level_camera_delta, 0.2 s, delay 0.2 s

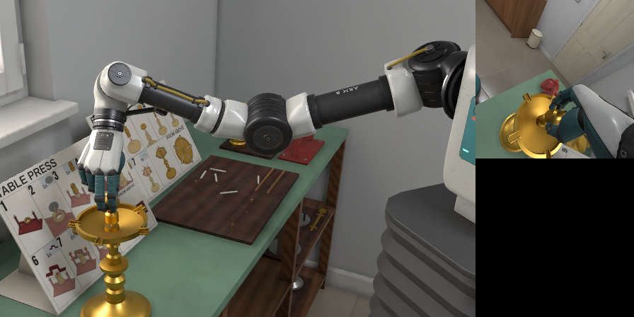R -220 558 995, 0 100 0, -6 0 -100, 24, tips 15 27 124, 24 66 125, 6 66 125, -10 43 56, -22 41 51. Base. Camera 834, 2 41 91, 100 -5 0

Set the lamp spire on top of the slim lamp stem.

R499508500500500500486t502522493i498490497m500489495r500500500l500500500 B500500500
